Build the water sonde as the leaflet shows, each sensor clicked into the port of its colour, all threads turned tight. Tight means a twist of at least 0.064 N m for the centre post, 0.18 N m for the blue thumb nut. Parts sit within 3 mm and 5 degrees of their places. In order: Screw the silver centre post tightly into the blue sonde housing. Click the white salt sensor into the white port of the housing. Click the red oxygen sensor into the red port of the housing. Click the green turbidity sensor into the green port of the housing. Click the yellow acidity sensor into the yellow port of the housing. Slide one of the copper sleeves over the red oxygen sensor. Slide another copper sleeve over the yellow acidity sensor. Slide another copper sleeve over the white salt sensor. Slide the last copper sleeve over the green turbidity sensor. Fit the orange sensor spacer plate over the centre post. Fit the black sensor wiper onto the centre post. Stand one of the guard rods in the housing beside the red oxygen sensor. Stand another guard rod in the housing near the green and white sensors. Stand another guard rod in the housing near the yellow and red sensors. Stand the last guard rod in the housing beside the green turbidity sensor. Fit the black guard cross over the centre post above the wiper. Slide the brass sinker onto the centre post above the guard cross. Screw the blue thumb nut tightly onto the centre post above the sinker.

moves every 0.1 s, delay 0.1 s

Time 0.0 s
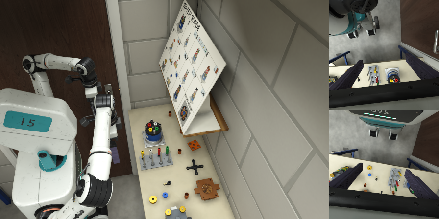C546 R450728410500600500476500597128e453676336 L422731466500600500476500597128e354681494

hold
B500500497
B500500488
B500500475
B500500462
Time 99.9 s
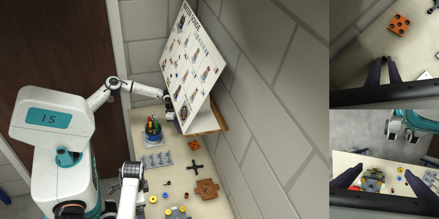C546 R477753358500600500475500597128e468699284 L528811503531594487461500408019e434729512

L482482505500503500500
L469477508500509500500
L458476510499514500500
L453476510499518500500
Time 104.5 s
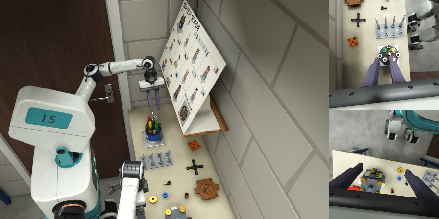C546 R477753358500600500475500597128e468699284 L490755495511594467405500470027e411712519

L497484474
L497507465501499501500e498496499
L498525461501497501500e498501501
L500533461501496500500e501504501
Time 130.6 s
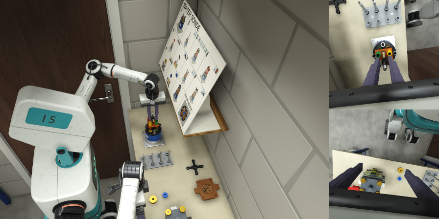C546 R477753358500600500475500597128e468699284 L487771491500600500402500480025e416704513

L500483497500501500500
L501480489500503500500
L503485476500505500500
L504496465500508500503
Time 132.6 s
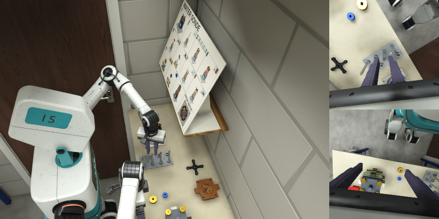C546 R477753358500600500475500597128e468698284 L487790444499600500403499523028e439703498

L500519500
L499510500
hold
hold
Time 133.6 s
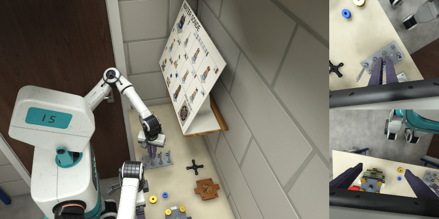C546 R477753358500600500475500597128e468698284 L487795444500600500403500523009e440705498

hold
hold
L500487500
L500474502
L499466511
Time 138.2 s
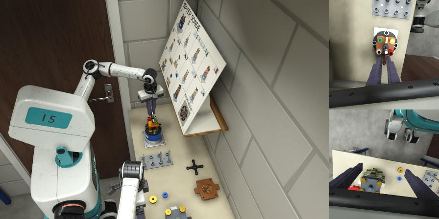C546 R477753358500600500475500597128e469698284 L485771501500600500411500455019e412706516

L500493500
L500481500
L500469497500503500500
L500462493501508500500
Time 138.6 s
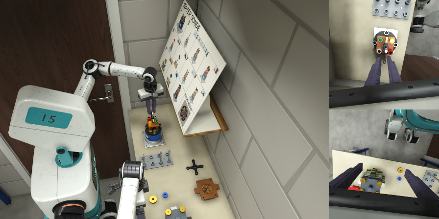C546 R477753358500600500475500597128e469698284 L485766501500600500410500456019e412704515

L502467484502514501500
L505479470502519501500
L510495461503524501509
L513509458504528501500
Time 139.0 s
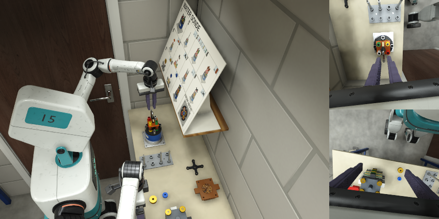C546 R477753358500600500475500597128e469698284 L486754491500600503402500478019e417699510

L516519459504530500500e524496485
L520525462503532500500e525499485
L522528464503533499500
L523529465503532498500
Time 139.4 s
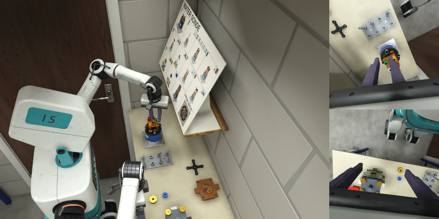C546 R477753358500600500475500597128e468698284 L494762473502600509403499526028e429699503

L524529466503531498500
L525528465503529498500
L523526467502526498500
L520523470501521498500e520507484
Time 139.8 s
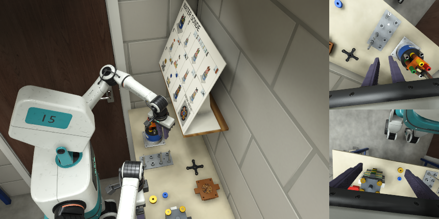C546 R477753358500600500475500597128e468698284 L505775457509599512425499566028e441703496

L515520478500514498500
L509516487500508498500
L504510494
L501504498500501499500
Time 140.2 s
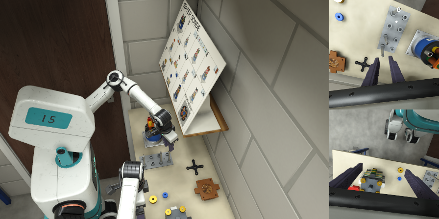C546 R477753358500600500475500597128e468698284 L510783449514598511439500580028e446705492

hold
hold
hold
L500512501
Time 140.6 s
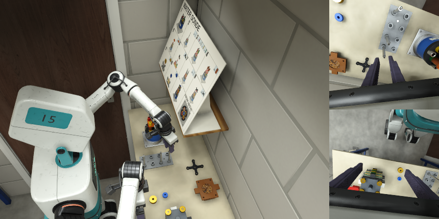C546 R477753358500600500475500597128e468698284 L510784449514598511440500580028e446706492

L500524501
L500525501
L500518500
L500510500
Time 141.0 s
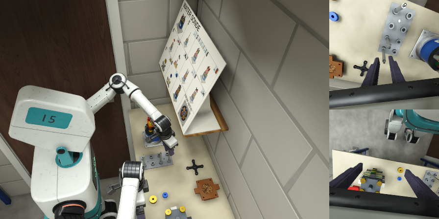C546 R477753358500600500475500597128e468698284 L510793449514598511440500580028e448710492

hold
L500500500
L500499500500500500472
hold
L500500500
hold
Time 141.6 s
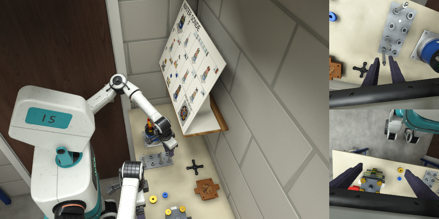C546 R477753358500600500475500597128e468698284 L510794449514598511440500580028e448710492

hold
hold
hold
hold
L500488500
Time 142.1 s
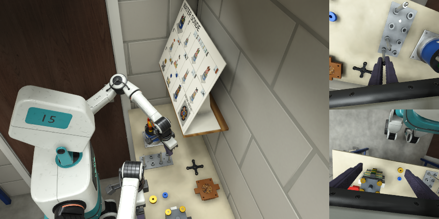C546 R477753358500600500475500597128e468698284 L510794449514598511440500580008e448710493

L499475502
L495465508
L490461516500499500500e482482509
L486462524500496501500e477483513
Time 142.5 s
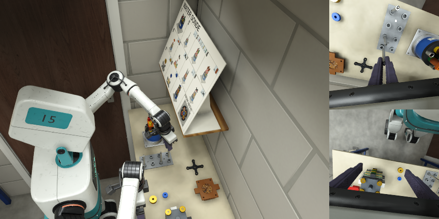C546 R477753358500600500475500597128e468698284 L508780453514598511439500579008e443704495

L484466531500493501500e475488516
L484468534500491500500e475491516
L486469535500490500500e476492514
L492468535500489501500
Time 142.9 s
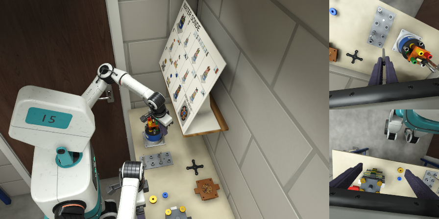C546 R477753358500600500475500597128e468699284 L501766467513598512430501571008e431700502

L497469536501489501500
L497477539501490500500
L494487542501491500500
L492499539500492500500
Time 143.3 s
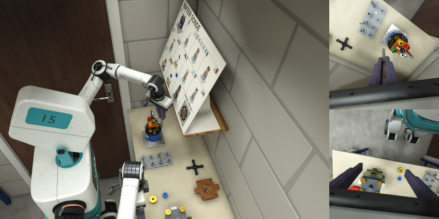C546 R477753358500600500475500597128e468699284 L499755484510599514419500559008e425699506

L492509532500494500500
L495514518501497500500e491505508
L498513506
L500507501
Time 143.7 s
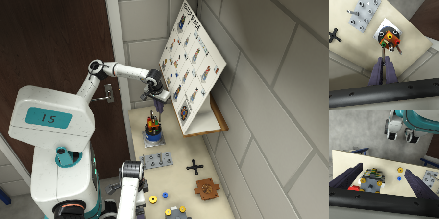C546 R477753358500600500475500597128e468698284 L497760493510598515416500555008e421702510

hold
hold
L500500499
hold
hold
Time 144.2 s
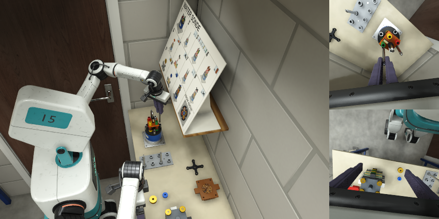C546 R477753358500600500475500597128e469698284 L497761493509598515416500555008e421702510

L500507500
L500514500
L500516500
L500513500
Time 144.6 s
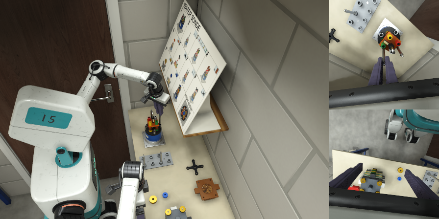C546 R477753358500600500475500597128e469698284 L497765493509598515416500555008e421704511

L500507500
L500502500
hold
hold
L500503500
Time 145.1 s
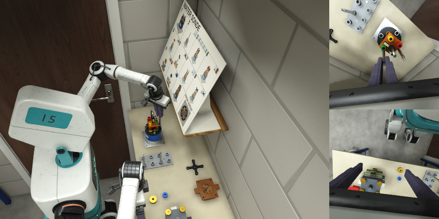C546 R477753358500600500475500597128e469698284 L497768493509598515416500555008e421705512

L500506500
L500508500
L500507500
hold
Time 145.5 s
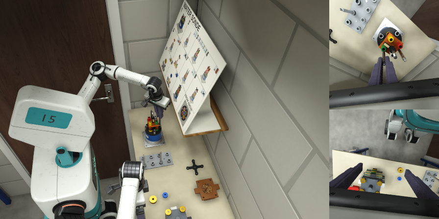C546 R477753358500600500475500597128e469698284 L497770493509598515416500555008e421706512

hold
hold
L500501500500499500510
hold
hold
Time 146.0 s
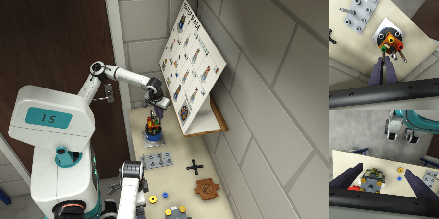C546 R477753358500600500475500597128e469698284 L497771493509598515416500554008e421706512

hold
hold
hold
L500493499
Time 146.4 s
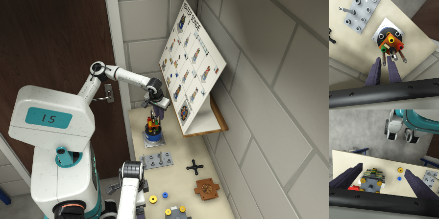C546 R477753358500600500475500597128e469698284 L497771493509598515416500554018e421706512

L500481499
L499474494
L496475485e500486492
L493488475500502501500e501488493
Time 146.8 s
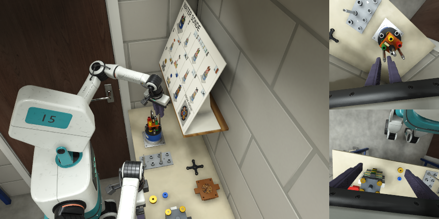C546 R477753358500600500475500597128e469698284 L497763491509598515416500554018e421702510

L491506466499505501500e503496496
L489519460497509502509e505502498
L487524457496514503500e507505499
L485523456495518504500e509505498
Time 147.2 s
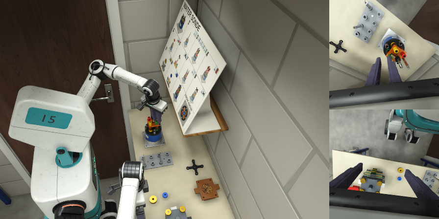C546 R477753358500600500475500597128e468699284 L492766476509599511422500563018e424702509

L482521455495519505500
L479519456495519505500
L479518456496518505500
L479519460497514504500
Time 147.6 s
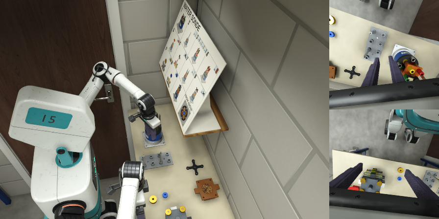C546 R477753358500600500475500597128e468699284 L484775456504600503443499582027e429704506

L482518465497510503500e514500490
L487515473498505502500
L492512484
L496509492
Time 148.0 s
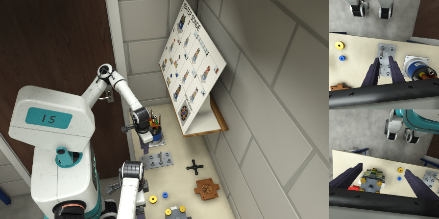C546 R477753358500600500475500597128e468698284 L477783442500600501454499589027e434704503

hold
hold
hold
hold
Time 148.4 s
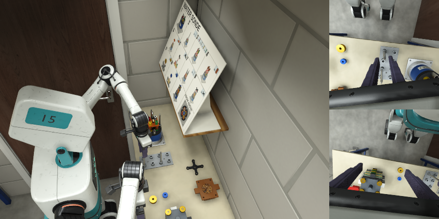C546 R477753358500600500475500597128e468699284 L476784441500600500454500589027e435704502

L500512501
L500524501
L499525501
L500519500
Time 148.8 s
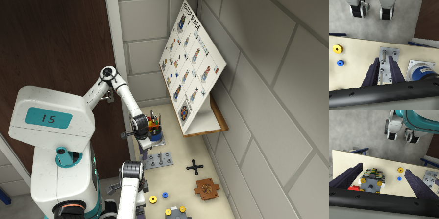C546 R477753358500600500475500597128e468699284 L476792441500600500454500589027e437708503

L500510500
hold
hold
L500500500500501500472
hold
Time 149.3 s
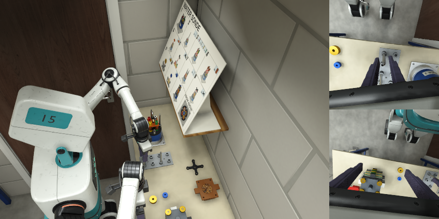C546 R477753358500600500475500597128e468699284 L476795441500600500454500589027e437709503

L500500500500500500500
hold
hold
hold
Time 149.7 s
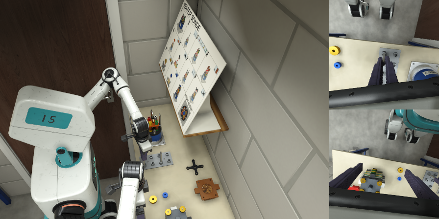C546 R477753358500600500475500597128e468699284 L476795441500600500454500589009e437709503

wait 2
L500487500
L500475502500499500500e492488500
L500468513500496500500e483487506
L501467526500492500500e476492513
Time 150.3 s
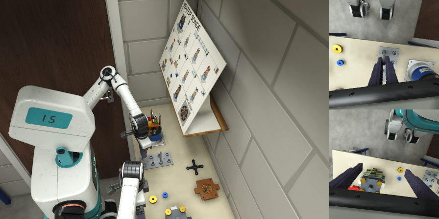C546 R477753358500600500475500597128e468699284 L476786444500600500452500588009e433705504

L501471537500488500500e472497517
L501475543500486500500e471500517
L500477545500484501500e472502516
L500478546501483501500e474503513
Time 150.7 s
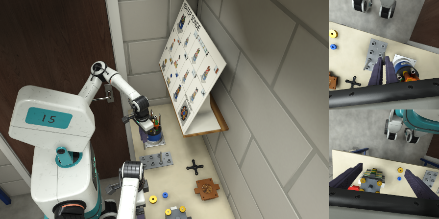C546 R477753358500600500475500597128e468698284 L476774462500600499435501576009e420705512

L501478546501484500500e477502510
L501477544501485500500
L501478540501488500500
L501482535501490500500
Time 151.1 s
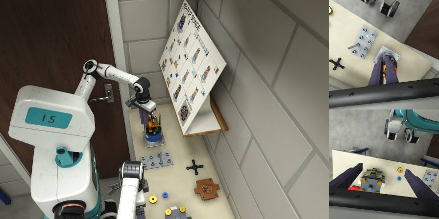C546 R477753358500600500475500597128e468698284 L477764481500600499419500559009e411706516

L501490524501494500500
L501497514501497500500
L501500507
L500500502
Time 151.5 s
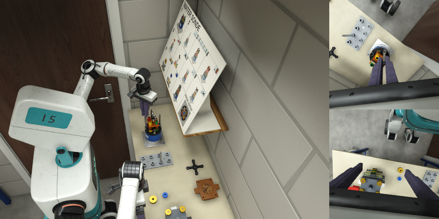C546 R477753358500600500475500597128e468698284 L477761489500600500416500554009e409707517

hold
hold
L500507500
L500514500
L500516500
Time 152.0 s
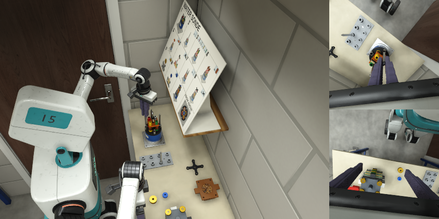C546 R477753358500600500475500597128e468698284 L477763489500600500416500554009e409709518

L501513499
L500507499
hold
L500500500
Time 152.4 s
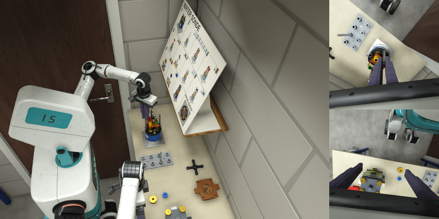C546 R477753358500600500475500597128e469698284 L477768489500600501416500554009e409710518

hold
L500501500
L500504500e499498499
L500506500
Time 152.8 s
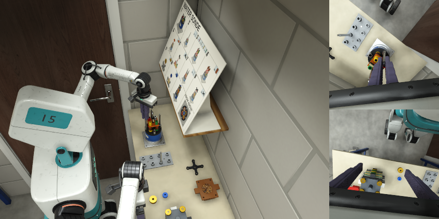C546 R477753358500600500475500597128e468699284 L477768489500600500416500554009e409710518

L500506499
L500506500
L500504500
hold
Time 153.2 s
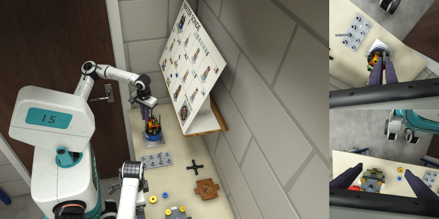C546 R477753358500600500475500597128e468699284 L477771489500600500416500554009e409710518

hold
L500500500500500500510
hold
hold
hold
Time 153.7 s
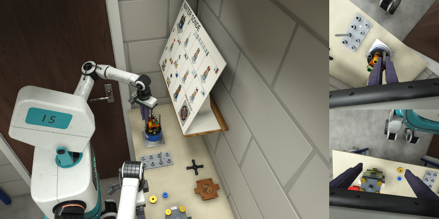C546 R477753358500600500475500597128e468699284 L477771489500600500416500554019e409710518

L500498500
L500488500
L501478499
L503474494
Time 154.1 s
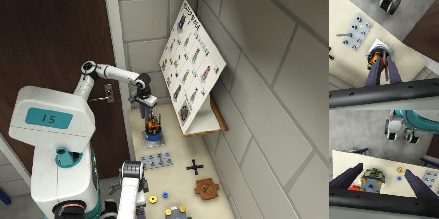C546 R477753358500600500475500597128e468699284 L477766489500600500416500554019e409709518

L506476488500501500500
L511489477500502500500
L515503468500503500509e522488487
L517515463500505500500e526490485
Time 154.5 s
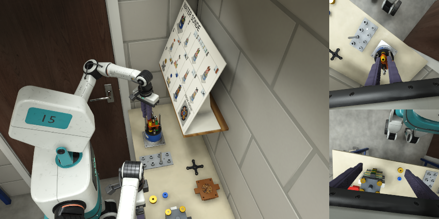C546 R477753358500600500475500597128e468699284 L482761479500600500417500556019e416704513

L518521462500505500500
L518525462499505500500
L518526463499505500500
L518525463500505499500
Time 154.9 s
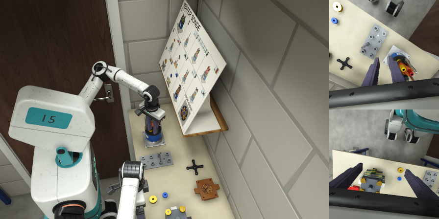C546 R477753358500600500475500597128e468698284 L490772462499600500422499563028e429703506

L517524464500505499500e528501480
L515522467499504500500
L512520472
L508515481499501499500
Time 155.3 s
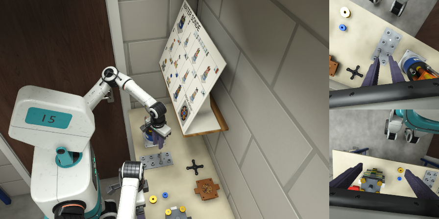C546 R477753358500600500475500597128e468698284 L496782448499600500426499567028e441705497

L505510490500501499500
L502505496
hold
hold
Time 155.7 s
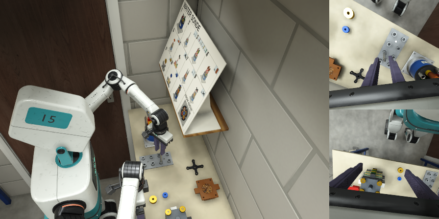C546 R477753358500600500475500597128e469698284 L497784445500600501426499568028e443706495

L500500501
hold
hold
L500512500
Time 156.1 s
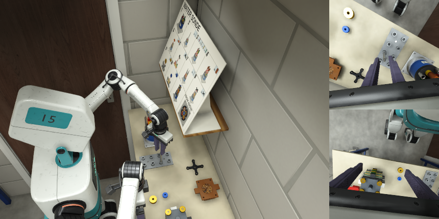C546 R477753358500600500475500597128e469698284 L497784445500600500426500568028e443706495

L500524500
L500525500
L500519500
L500510500
